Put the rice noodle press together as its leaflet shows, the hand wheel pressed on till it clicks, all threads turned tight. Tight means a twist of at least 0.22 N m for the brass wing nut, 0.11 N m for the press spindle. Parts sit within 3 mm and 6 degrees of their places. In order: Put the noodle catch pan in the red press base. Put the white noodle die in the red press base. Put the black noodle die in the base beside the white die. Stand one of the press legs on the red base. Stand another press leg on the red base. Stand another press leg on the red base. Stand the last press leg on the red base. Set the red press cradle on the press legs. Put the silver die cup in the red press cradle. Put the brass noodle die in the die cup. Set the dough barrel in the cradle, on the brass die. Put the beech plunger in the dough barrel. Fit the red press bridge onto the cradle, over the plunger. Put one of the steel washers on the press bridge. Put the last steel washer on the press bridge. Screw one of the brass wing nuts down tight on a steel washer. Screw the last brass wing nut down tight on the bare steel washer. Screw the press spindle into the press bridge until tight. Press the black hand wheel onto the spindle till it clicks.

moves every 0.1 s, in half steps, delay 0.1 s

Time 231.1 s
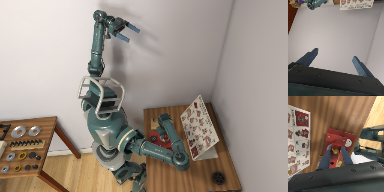C547 R506800428500600500413500451038e522738355 L472632485581539457543511590110e405678485

hold
R500500500500474500500e499494503
R500500500500430500500
R500500500500398500500
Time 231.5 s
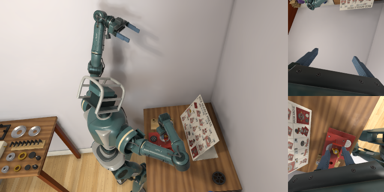C547 R506800428500600500421500439038e522738355 L472632486581539457542511590110e405678485

R500500500500388500500
R500500500500388500500e498494501
R500500500499386498500
R500500500499386498500
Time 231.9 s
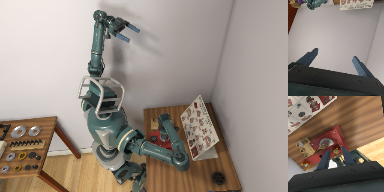C547 R506800428500600500489500401038e522738355 L472632485581539457543511590110e405678485

R500500500498386501500
R502500499500386500500
R500500500500386500500
R500500500499386498500e500496500
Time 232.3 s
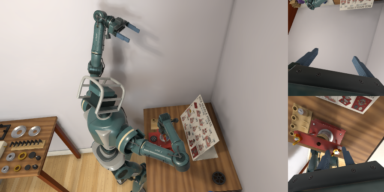C547 R506800428500600500567500425038e522739355 L472632485581539457543511590110e405678485

R500500500499386498500
R500500500500388500500
R500500500498388501500
R500500500498386501500e501498502
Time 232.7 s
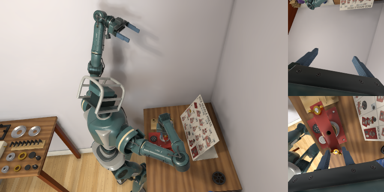C547 R506800428500600500600500498038e522739355 L472632486581539457542511590110e405677484

R500500500500386500500
R500500500500386500500
R500500500500386500500
R500500500500386500500e499498498
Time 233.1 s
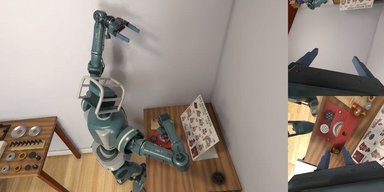C547 R506800428500600500568500573038e523740355 L472632485581539457543511590110e405678485

R500500500499386498500
R500500500499386498500
R500500500498386501500
R500500500498388501500e501498497
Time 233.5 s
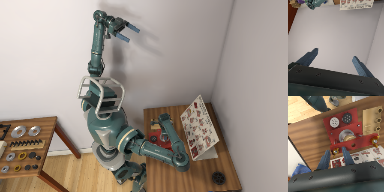C547 R506800428500600500492500600038e523740355 L472632486581539457543511590110e405678485

R500500500500386500500
R500500500499386498500
R500502500499386498500
R500500500500386500500e498496501
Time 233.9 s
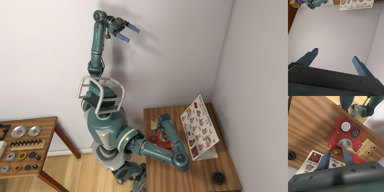C547 R506800428500600500428500569038e523740355 L472632486581539457542511590110e405678485

R500500500498386501500
R500498500499412498500
R500500500500456500500
R500500500500488500500
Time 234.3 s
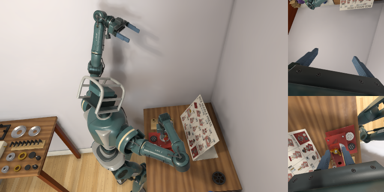C547 R506800429500600500400500496038e523740355 L472632485581539457543511590110e405678485

hold
R500500500500500500462
hold
hold
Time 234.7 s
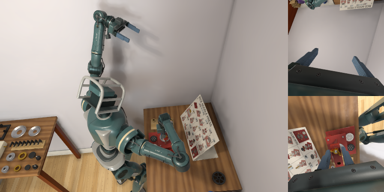C547 R506800429500600500400500494031e523740355 L472632486581539457543511590110e405678485

hold
hold
hold
R500500500500526500500
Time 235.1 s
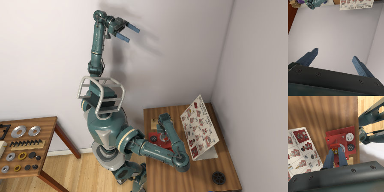C547 R506800428500600500400500494015e523740355 L472632485581539457543511590110e405678485

R500500500500570500500
R500500500500602500500
R500500500500612500500e501494502
R500500500500614500500
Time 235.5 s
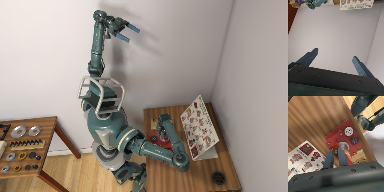C547 R506800428500600500411500545015e523741355 L472632486581539457543511590110e405678485

R500500500502614499500
R500500500502614499500
R500500500503614501500e496492500
R500500500501614502500
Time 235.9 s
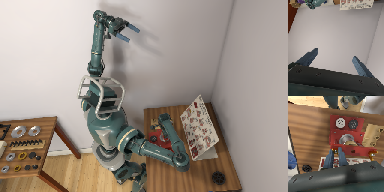C547 R506800428500600500474500596015e523740355 L472632485581539457542511590110e405677484

R501500502500614500500
R500500500500614500500
R500500500502614499500
R500500500502614499500
